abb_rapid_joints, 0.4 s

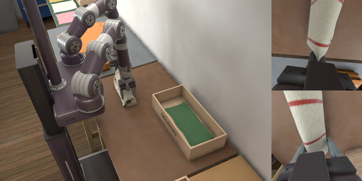R joints -45 60 8 105 0 7 -41, 319 71 848, 0 0 -100, 100 -7 0, 67. L joints 23 51 16 118 1 -6 -117, 332 304 863, 0 0 -100, -100 7 0, 9. Torso joints 807. Base. Camera -11 -1060 1923, 24 71 -66, 93 -37 -6
T_ROB_R: MoveAbsJ [-45.1,60.1,8.0,105.1,0.3,6.6,-41.3], vmax, fine, tool0;
T_ROB_R: g_MoveTo 67.0;
T_ROB_L: MoveAbsJ [22.7,51.0,16.0,118.3,0.5,-5.6,-117.5], vmax, fine, tool0;
T_ROB_L: g_MoveTo 9.3;
Set_torso [806.9];
Set_base [0.0,0.0,0.0];

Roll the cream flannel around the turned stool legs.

T_ROB_R: MoveAbsJ [-37.6,55.7,11.3,112.8,-1.1,0.0,-47.8], vmax, fine, tool0;
T_ROB_R: g_MoveTo 62.7;
T_ROB_L: MoveAbsJ [11.5,47.9,17.9,121.8,0.9,-7.8,-106.0], vmax, fine, tool0;
T_ROB_L: g_MoveTo 6.8;
